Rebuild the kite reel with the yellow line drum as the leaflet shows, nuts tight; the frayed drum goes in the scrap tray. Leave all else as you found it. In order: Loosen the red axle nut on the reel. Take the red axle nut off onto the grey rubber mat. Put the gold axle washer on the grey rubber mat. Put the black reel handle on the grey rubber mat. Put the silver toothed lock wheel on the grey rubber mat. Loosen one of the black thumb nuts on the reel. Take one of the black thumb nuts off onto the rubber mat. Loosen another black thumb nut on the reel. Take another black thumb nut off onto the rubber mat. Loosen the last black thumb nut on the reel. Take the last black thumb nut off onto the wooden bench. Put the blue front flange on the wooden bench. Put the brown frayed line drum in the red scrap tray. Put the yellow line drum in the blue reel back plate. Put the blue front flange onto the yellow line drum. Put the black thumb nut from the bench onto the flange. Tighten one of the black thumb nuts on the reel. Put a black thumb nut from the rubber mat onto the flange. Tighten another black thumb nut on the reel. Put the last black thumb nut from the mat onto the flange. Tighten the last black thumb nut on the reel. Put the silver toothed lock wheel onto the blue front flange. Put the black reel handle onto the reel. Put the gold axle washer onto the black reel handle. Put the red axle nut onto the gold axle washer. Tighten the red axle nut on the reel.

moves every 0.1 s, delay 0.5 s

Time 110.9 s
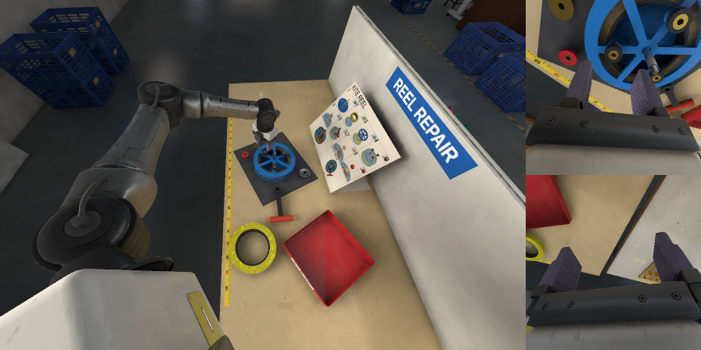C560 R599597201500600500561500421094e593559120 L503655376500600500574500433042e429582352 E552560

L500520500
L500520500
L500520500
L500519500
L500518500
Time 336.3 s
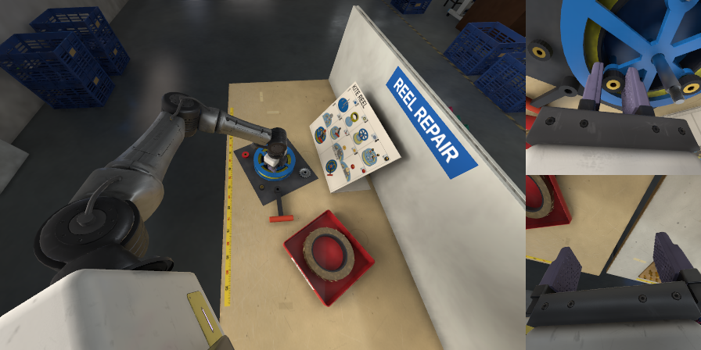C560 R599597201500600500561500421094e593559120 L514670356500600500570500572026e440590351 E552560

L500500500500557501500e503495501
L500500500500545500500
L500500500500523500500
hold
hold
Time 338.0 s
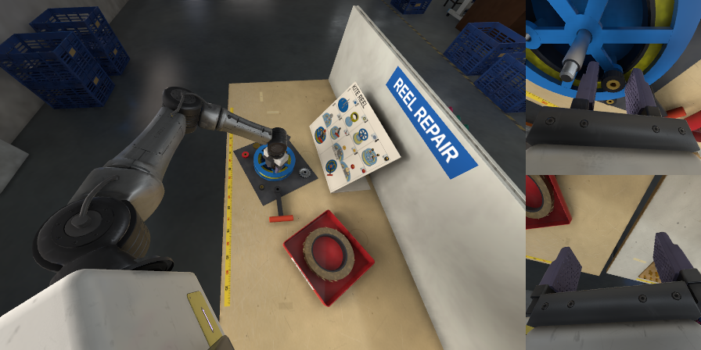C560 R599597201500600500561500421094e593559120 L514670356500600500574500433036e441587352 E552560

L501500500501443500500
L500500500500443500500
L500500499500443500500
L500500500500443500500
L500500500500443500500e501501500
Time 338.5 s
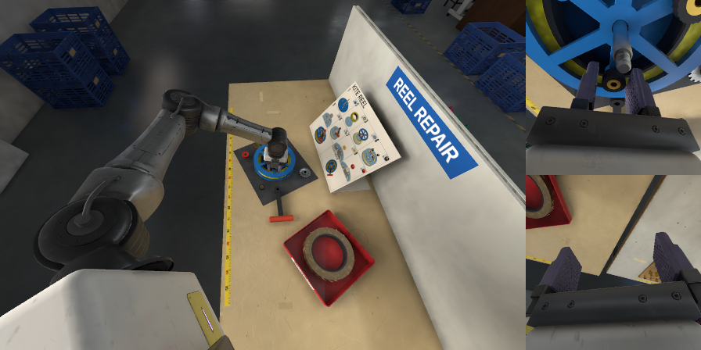C560 R599597201500600500561500421094e593559120 L514670356500600500600500498036e441588352 E552560

L500500500500443500500
L501500500500443500500
L500500500500443500500
L500500500500443500500
L500500500500443500500e499503499
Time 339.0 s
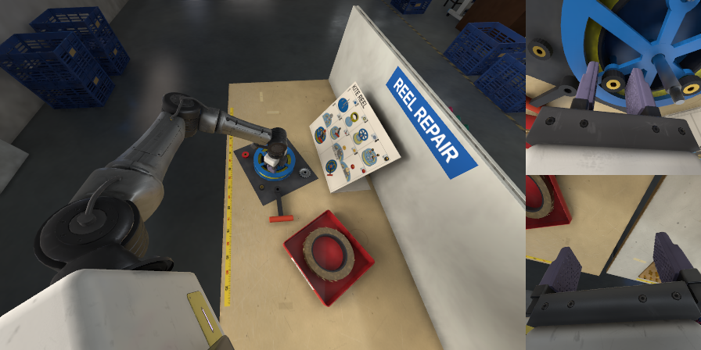C560 R599597201500600500561500421094e593559120 L514670356500600500553500585036e439591351 E552560

L500500500500443500500
L500500500500443500500
L500500500500443500500
L500500500500443500500e499504499
L500500500500443500500
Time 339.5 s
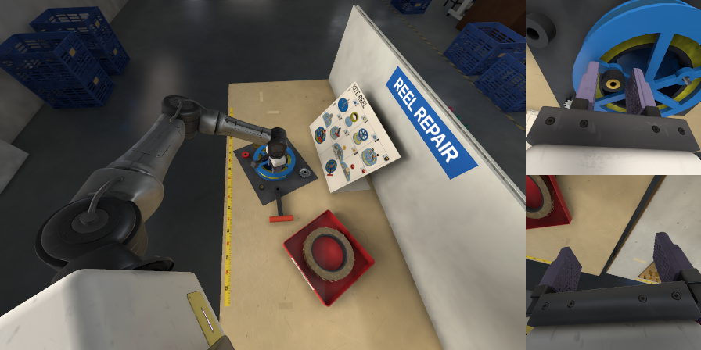C560 R599597201500600500561500421094e593559120 L514670356500600500455500589036e439592351 E552560

L500500500500443500500
L500500500500443500500e499503499
L500500500500443500500
L500500500500447500500
L500501499500466500500
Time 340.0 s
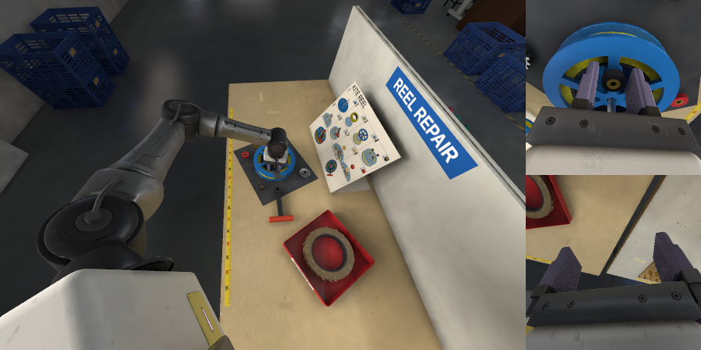C560 R599597201500600500561500421094e593559120 L514671356500600500400500497036e438595350 E552560

L500500499500487500500
hold
hold
L500500501500500500464
hold
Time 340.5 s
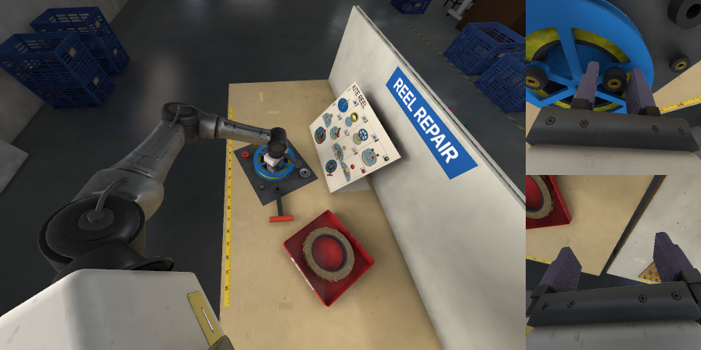C560 R599597201500600500561500421094e593559120 L514671356500600500447500415036e437597349 E552560

hold
hold
L500500500
hold
L500500500500504500500
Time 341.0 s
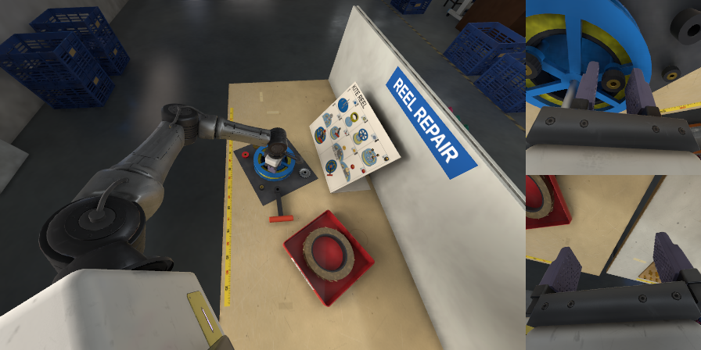C560 R599597201500600500561500421094e593559120 L514671356500600500451500413036e437597349 E552560

L500500500500524500500e503495502
L500500500500546500500
L500500500500557500500
L500500500500559500500
L500500500500559500500
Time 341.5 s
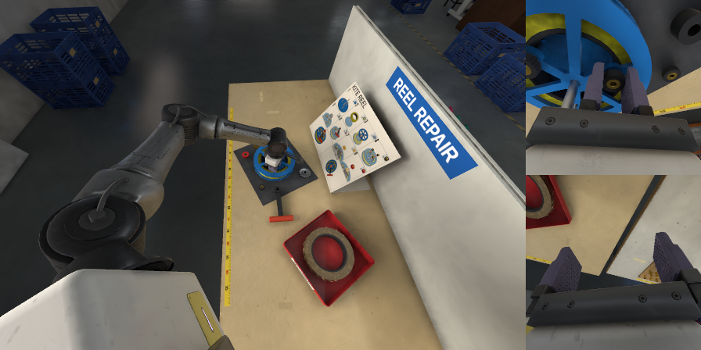C560 R599597201500600500561500421094e593559120 L514671356500600500451500413025e437597349 E552560

L500500500500559500500e503494502
L500500500500559500500
L500500500500559500500
L500500500500559500500
L500500500500559500500e503494502
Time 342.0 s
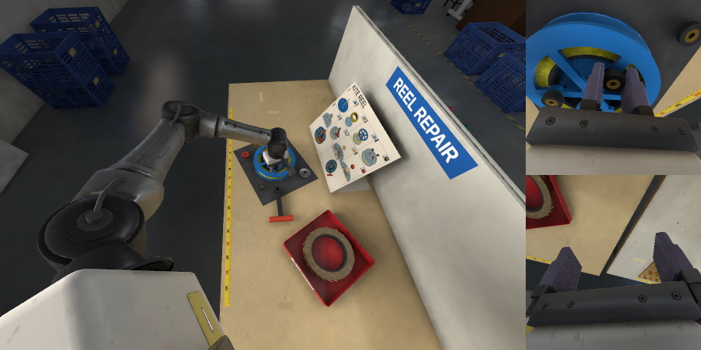C560 R599597201500600500561500421094e593559120 L514670356500600500402500480025e438595350 E552560

L500500500500559500500
L500500500500559500500
L500500500500559500500
L500500500500559500500e503496501
L500500500500559500500
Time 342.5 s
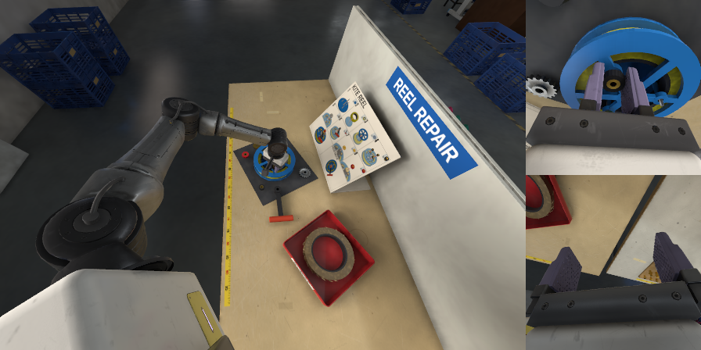C560 R599597201500600500561500421094e593559120 L514670356500600500435500576025e439592351 E552560

L500500500500559500500
L500500500500559500500e502496501
L500500500500559501500
L500500500500559501500
L500500500500558500500e502496501
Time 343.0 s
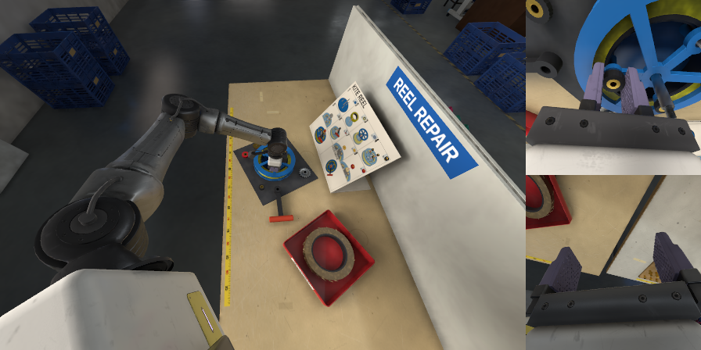C560 R599597201500600500561500421094e593559120 L514670356500600500525500597025e439591351 E552560

L500501500500553501500
L500502500500546501500
L500502500500539500500
L500502500500534500500e503497501
L500503500500529500500
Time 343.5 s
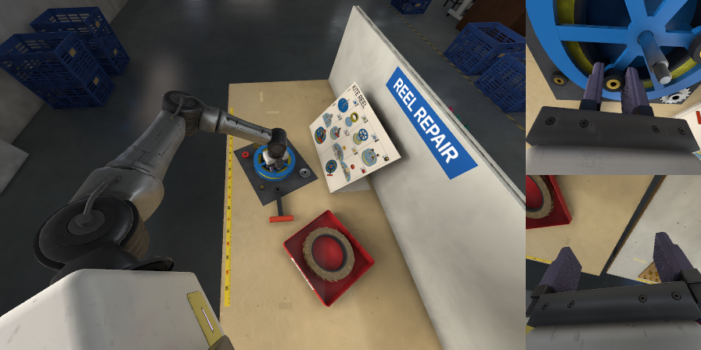C560 R599597201500600500561500421094e593559120 L514671356500600500599500515025e440589351 E552560

L500503500500524500500
L500503500500520500500
L500503500500516500500
L500503500500510500500
hold
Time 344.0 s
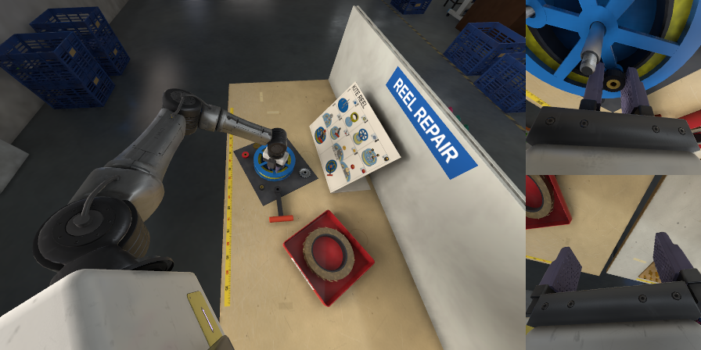C560 R599597201500600500561500421094e593559120 L514671356500600500583500444025e441587352 E552560

hold
L500500500500500500500
hold
hold
hold
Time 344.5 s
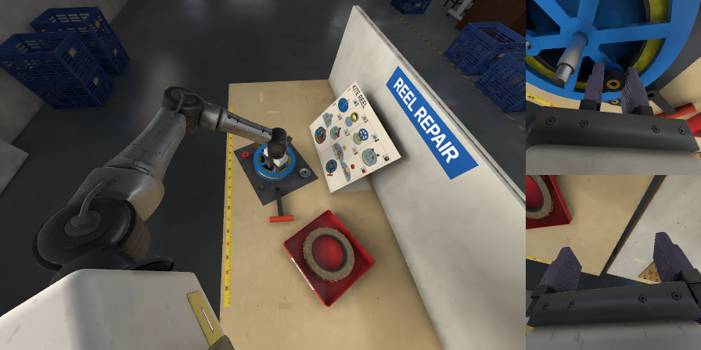C560 R599597201500600500561500421094e593559120 L514671356500600500566500425025e441587352 E552560

L500500500500500500517
hold
hold
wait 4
L500493500500501500500
L500484500
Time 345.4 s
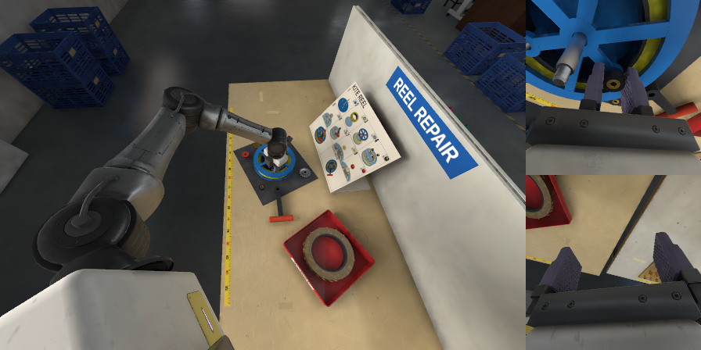C560 R599597201500600500561500421094e593559120 L514670356500600500566500425028e441587352 E552560

L500472500
L500463500500498500500
L496467495500485500500
L492481488500468501500
L489497484500457501500e491497500
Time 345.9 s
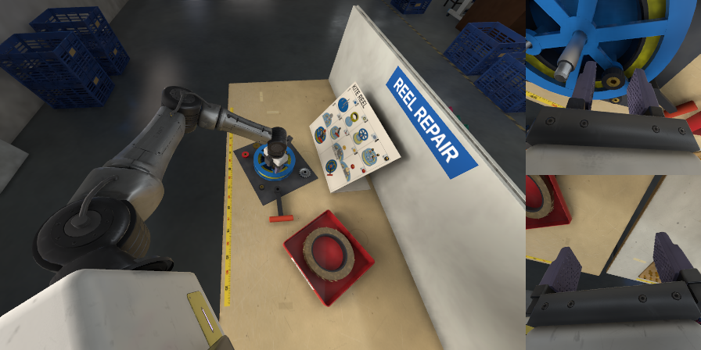C560 R599597201500600500561500421094e593559120 L514667356500600500565500424042e440585352 E552560

L489506483500454500500
L488510484500453500500
L487512483500453500500
L488512483500453500500
L489512483500453500500
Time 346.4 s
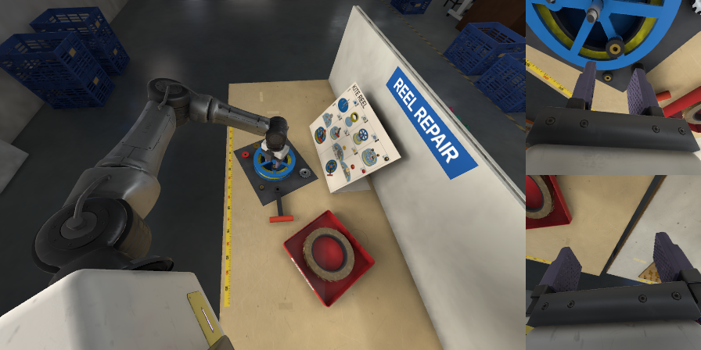C560 R599597201500600500561500421094e593559119 L511655352500600500585500447042e435581353 E552560

L488512483500453500500
L488512483500454500500e493505498
L489517484500456500500e495506498
L490523486500460500500
L493526490500472500500
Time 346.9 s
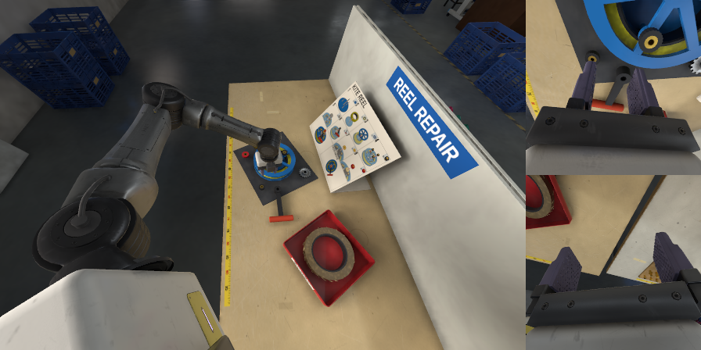C560 R599597201500600500561500421094e593559120 L505661343500600500593500536042e430584352 E552560

L496523495500486500500
L499514499
L500506500
L500501500
hold
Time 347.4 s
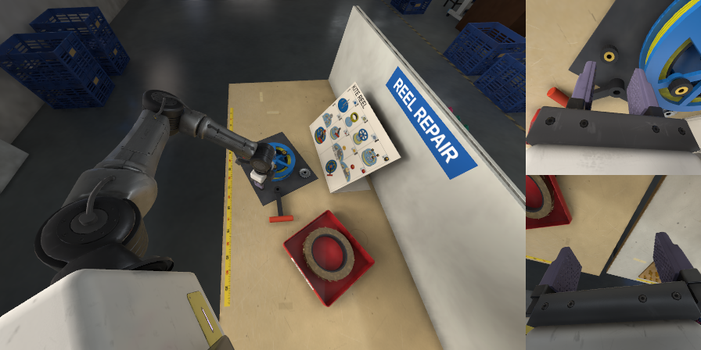C560 R599597200500600500561500421094e593559120 L499671335500600500547500589042e427590350 E552560

L500500500
L500506500
L500513500
L500517500
L500516500
L499511500
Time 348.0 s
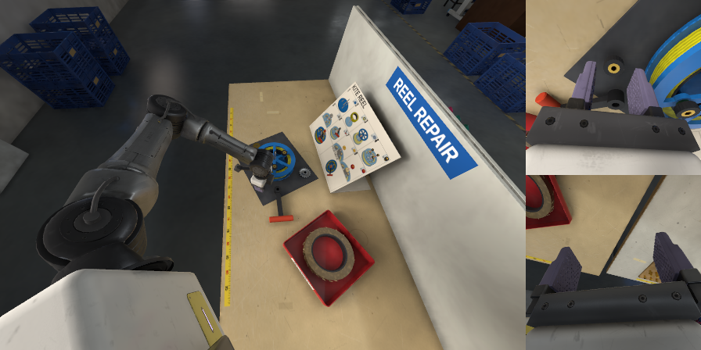C560 R599597201500600500561500421094e593559120 L499675335500600500543500590042e428591350 E552560

hold
hold
hold
hold
L500500500499500500460
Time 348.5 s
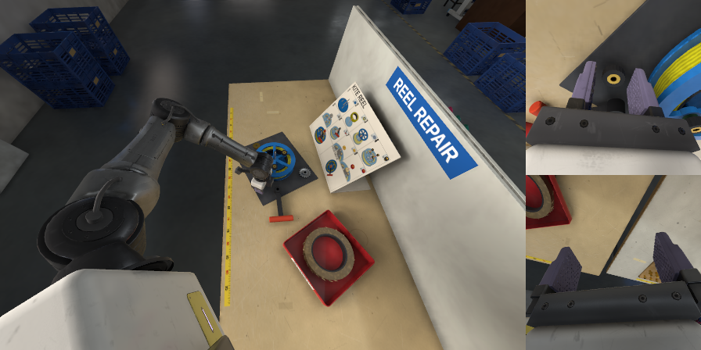C560 R599597201500600500561500421094e593559120 L499681335500600500543500590042e430594349 E552560

L500500500499500500460
L500500501500500500460
hold
L500500500
L500500500500500500466
hold
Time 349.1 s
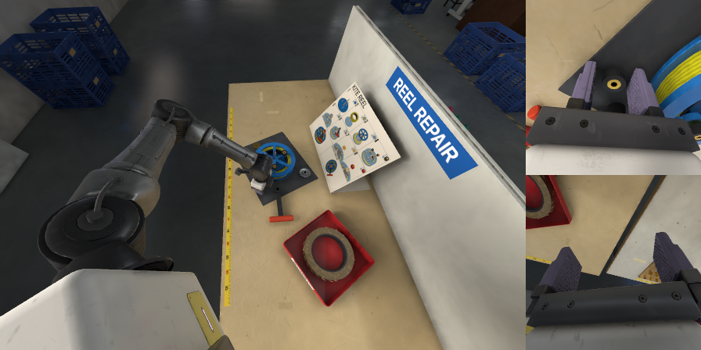C560 R599597201500600500561500421094e593559120 L499682335500600499543501590042e430595349 E552560

hold
hold
hold
hold
hold
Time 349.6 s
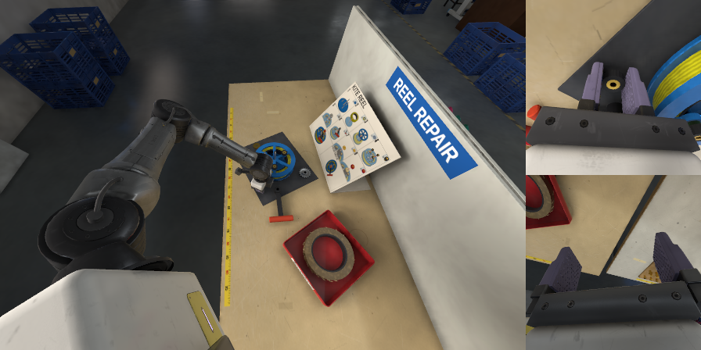C560 R599597201500600500561500421094e593559120 L499682335500600500543500590026e430595349 E552560

L500488500
L500475500500498500500
L501463505500489500500
L501461510500479500500
L502468515500466500500e491486502
L502480519500456500500e495489502
L502488521500452500500
L502490521500451500500
L502491521500451500500
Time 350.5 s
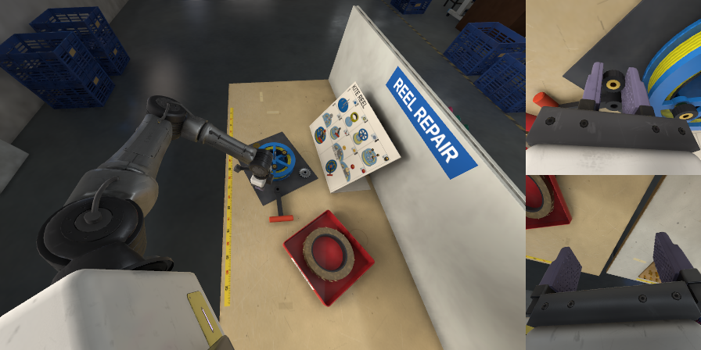C560 R599597201500600500561500421094e593559120 L499673336500600500538500593026e427591350 E552560

L502491521500451500500
L502491521500452500500
L502490521500452500500
L502491521500451500500e501496501
L502491521500451500500e502496501
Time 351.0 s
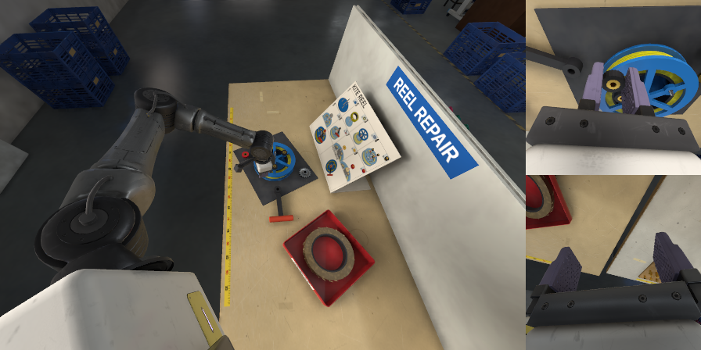C560 R599597201500600500561500421094e593559120 L500662345500600500464500593026e424586350 E552560

L502491521500451500500e503497501
L502493521500451500500
L502495521500451500500
L502497521500451500500
L502500521501451500500
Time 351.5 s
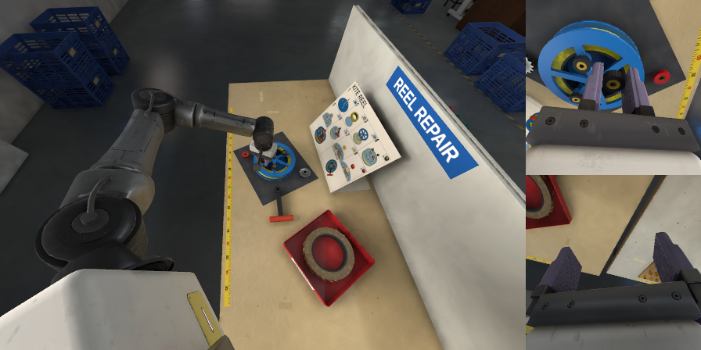C560 R599597201500600500561500421094e593559120 L501657357500600500403500523026e424585351 E552560

L502504521501452500500
L502513519500456500500e511505501
L502521516500463500500
L501524509500477500500
L500523503500491500500
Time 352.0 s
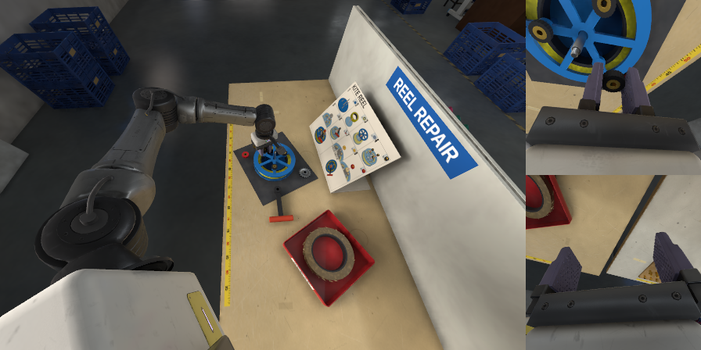C560 R599597201500600500561500421094e593559120 L502654369500600500421500439026e426586351 E552560

L500514500
L500506500
hold
hold
L500500500500499500500
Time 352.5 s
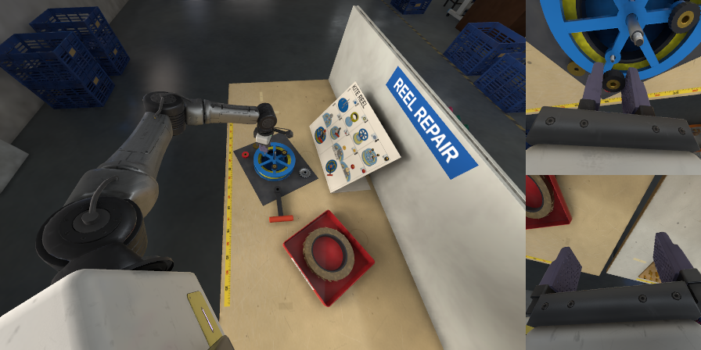C560 R599597201500600500561500421094e593559120 L503661376500600500470500404026e430589351 E552560

L500502500
L500504500
L499505500
L499506500
L500506500
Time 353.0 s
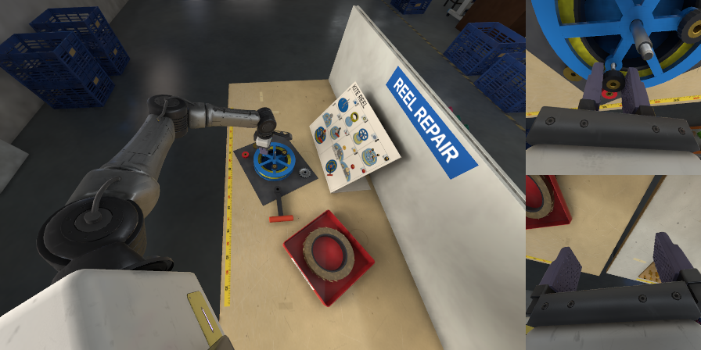C560 R599597201500600500561500421094e593559120 L503665376500600500472500404026e431591350 E552560

L500506500
L500506500
L500504500
hold
hold
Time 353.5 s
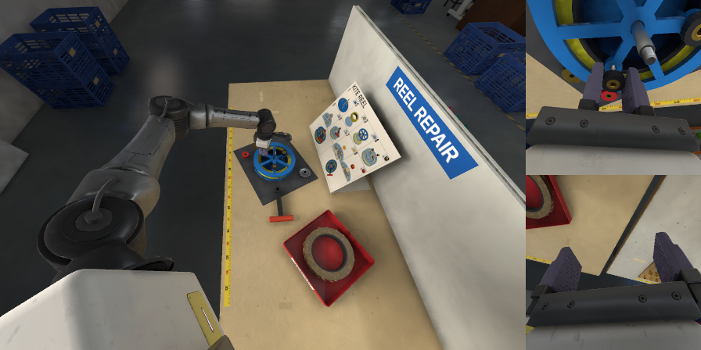C560 R599597201500600500561500421094e593559120 L503667376500600500473500404026e431592350 E552560

L500500500500524500500
L500500500500549500500
L500500500500560500500e501496501
L500500500500561500500
L500500501500561500500
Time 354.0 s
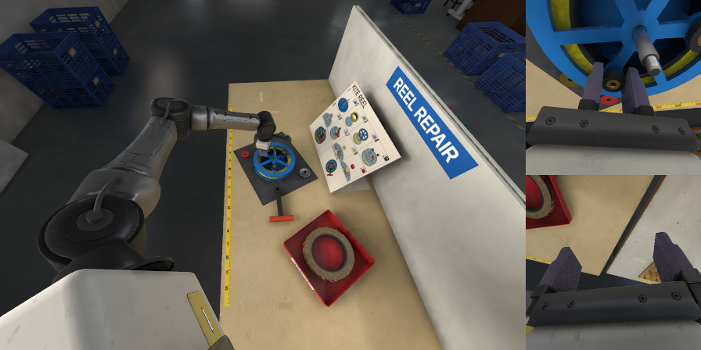C560 R599597201500600500561500421094e593559120 L503669376500600500472500404026e432593350 E552560

L500500501500561500500e501496501
L500500501500560500500
L501500501500561500500
L501500501500561500500
L501500501500561499500e501497501
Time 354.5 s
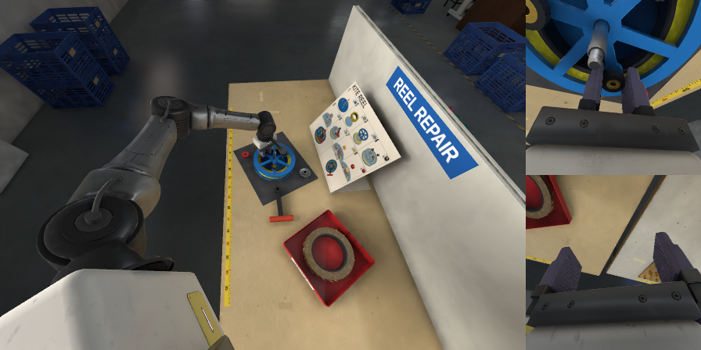C560 R599597201500600500561500421094e593559120 L503669376500600500413500450026e432592350 E552560

L501500501500561500500
L501500500500561500500
L501500500500560500500
L501500500500561500500e502497501
L501500500499561500500
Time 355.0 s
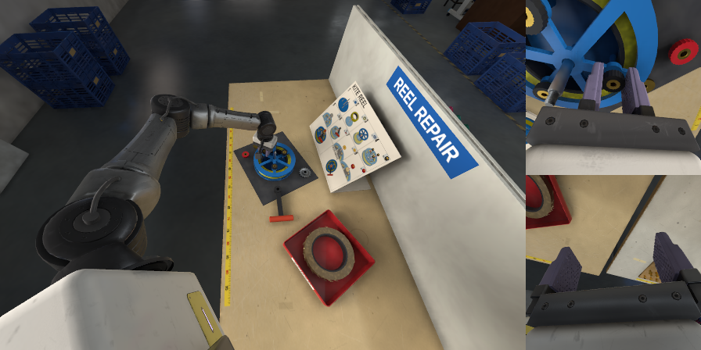C560 R599597200500600500561500421094e593559120 L503669376500600500416500554026e432591351 E552560

L501500500499561500500
L501500500499561500500
L501500500499561500500e503497501
L501500499500560500500
L501500499500560500500
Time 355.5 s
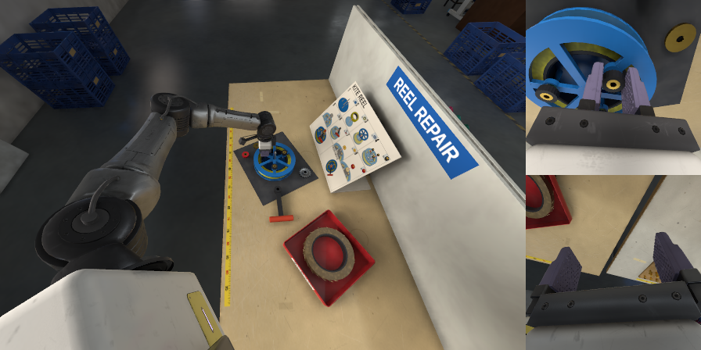C560 R599597201500600500561500421094e593559120 L503669376500600500510500600026e433590351 E552560

L501500499500561500500
L501500499500561500500e502497501
L500500499500561500500
L500500499500557500500
L500500499500537501500
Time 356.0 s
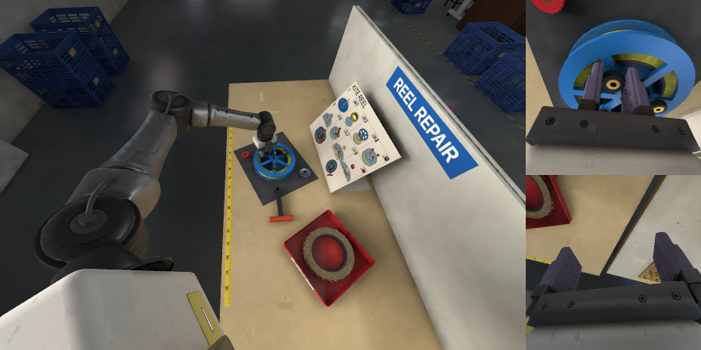C560 R599597201500600500561500421094e593559120 L503670377500600500596500527026e433589351 E552560

L500500500500515500500
hold
hold
L500500500500500500510
hold
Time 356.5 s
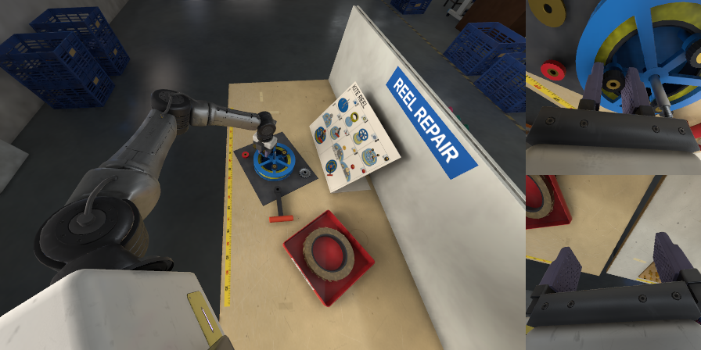C560 R599597201500600500561500421094e593559120 L503670376500600500572500430026e433588351 E552560

hold
hold
hold
hold
L500500500500496500500
L500500500500475500500
